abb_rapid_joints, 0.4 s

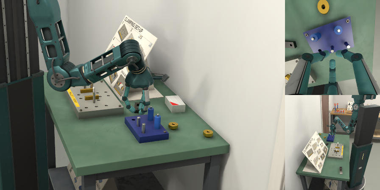R joints -26 6 117 41 -107 122, 342 205 93, 0 0 -100, 21 -98 0, 21, tips 0 -19 152, 17 10 152, -16 9 152. Torso joints 813. Base. Camera 1321 -997 787, -58 72 -38, 77 64 3
MoveAbsJ [-26.0,5.8,117.1,40.8,-106.6,121.7], vmax, fine, tool0;
g_MoveTo 21.5;
Set_thumb [0.0,-18.9,152.4];
Set_index [16.8,9.7,152.3];
Set_middle [-16.4,9.5,152.0];
Set_torso [812.5];
Set_base [0.0,0.0,0.0];

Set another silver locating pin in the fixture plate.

MoveAbsJ [-26.1,4.3,114.4,39.9,-103.3,118.9], vmax, fine, tool0;
g_MoveTo 18.8;
Set_thumb [0.0,-15.9,152.4];
Set_index [14.8,8.7,152.3];
Set_middle [-14.4,8.5,152.0];
